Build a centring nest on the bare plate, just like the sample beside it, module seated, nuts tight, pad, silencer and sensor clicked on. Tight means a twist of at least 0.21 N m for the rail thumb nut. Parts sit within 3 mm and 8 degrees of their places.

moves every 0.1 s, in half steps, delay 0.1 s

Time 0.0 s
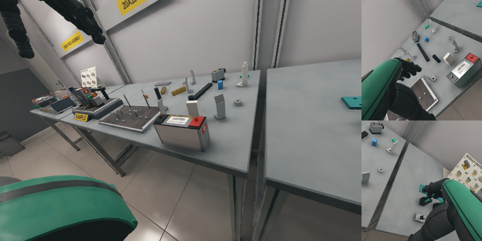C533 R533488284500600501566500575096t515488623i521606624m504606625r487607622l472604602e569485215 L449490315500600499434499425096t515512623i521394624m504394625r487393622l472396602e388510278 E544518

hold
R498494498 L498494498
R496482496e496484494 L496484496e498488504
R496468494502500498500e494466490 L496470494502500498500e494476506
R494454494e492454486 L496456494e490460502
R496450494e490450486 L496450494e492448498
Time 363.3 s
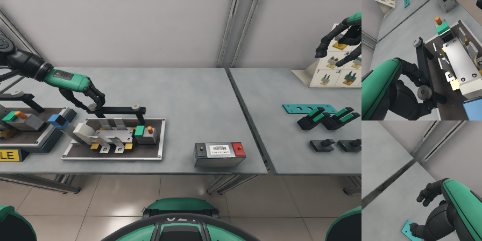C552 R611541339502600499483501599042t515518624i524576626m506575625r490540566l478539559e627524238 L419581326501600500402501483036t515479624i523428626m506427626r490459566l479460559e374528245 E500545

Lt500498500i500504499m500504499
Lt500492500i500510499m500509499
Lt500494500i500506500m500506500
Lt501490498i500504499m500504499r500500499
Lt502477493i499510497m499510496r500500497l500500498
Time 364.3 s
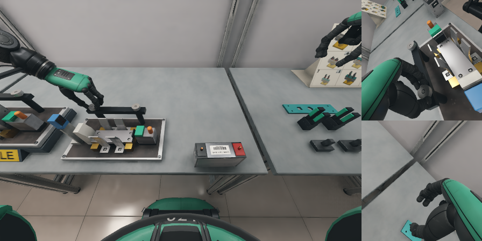C552 R611541338503600499483501599042t515518624i524576626m506575625r490540566l478539559e627524238 L419581327501600501400501496020t516470624i523435625m505436624r490459562l479460556e376526249 E500545

Lt499464483l500500498
Lt495464483m500514493r499500497l500500498
hold
Lt496472489i499518494m500511495r500500498l500500499
L500498494498502502500t498490497i500506498m501504498r501500500
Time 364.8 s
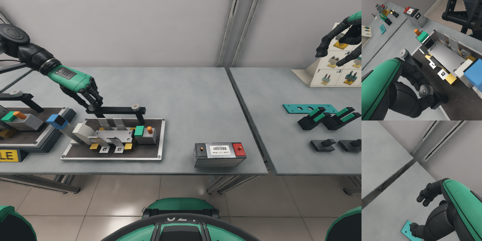C553 R611541338503600499483501599042t515518624i524576626m506575625r490540566l478539559e627524237 L419581327501600501402501522019t522470624i522434625m505438624r490460558l479460553e378524255 E500545

Lt501501500i500499500m501500500r501500501l500500501
L500496494t500501500i499499500m501499500
Lt500502500i499498500m500498500
L500496494t500502500i500498500m500498500
L500492496t499506500i500494500m500495500r499500502l500500501
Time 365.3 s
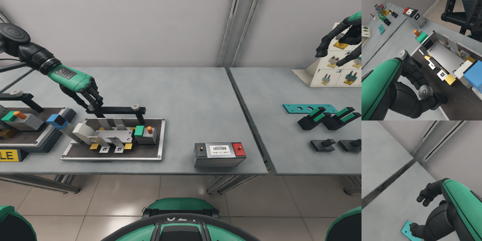C553 R611541338502600499483501599042t515518624i524576626m506575625r490540566l478539559e627524237 L419580327501600500403501522025t522473624i522432625m505434625r491460559l479460554e378523255 E500545

L504476496500502500500t496511500i501489500m501487500l501501502
L514460493500506500500t495515500i501485500m501482500l500501504
L539454484500514500500t495515500i501485500m501483500r500500502l500501504
L565456475500522500500t496510500i501492500r500500502e511478512
L584472466500528500500m500496500r500500502e515476519
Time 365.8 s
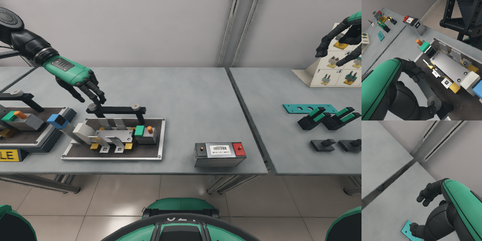C553 R611541338503600499483501599042t515518624i524576626m506575625r490540566l478539559e627524238 L425572324501600500405501530061t517490624i523413625m506415625r490460562l478461558e379522255 E500545

L596490461500532500500r500500502l501500501e519480527
L600502459500534500500r500500502
L600506459500534500500r500500502
L600508459498534500500r500500502
L600508459500534500500e544482550
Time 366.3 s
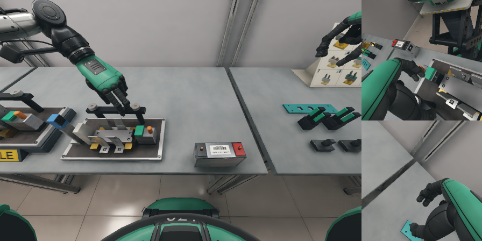C553 R611541338503600499483501599042t515518624i524576626m506575625r490540566l478539559e627524238 L451570315500600500418500557066t515493624i524413625m506413625r490460565l479461559e384517264 E500545

L600510459500536498500e553476552
L600508457500536498500
L600508459500534500500
L600510459500534500500e577488554
L600510459500534498500e583488550
